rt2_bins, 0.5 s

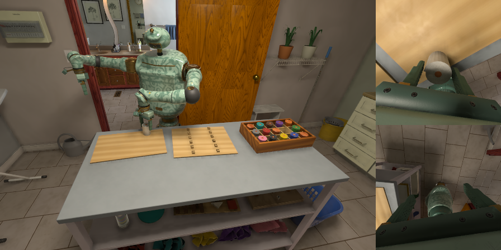R 371 -451 1032, -1 0 -100, -65 -76 1, 110. L 420 52 881, 0 0 -100, -23 -97 0, 62. Base. Camera 1219 616 1492, -80 -28 -53, -35 94 2

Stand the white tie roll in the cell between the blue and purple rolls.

0 128 128 128 128 128 128 0 128 128 127 128 128 126 153 128 128 128
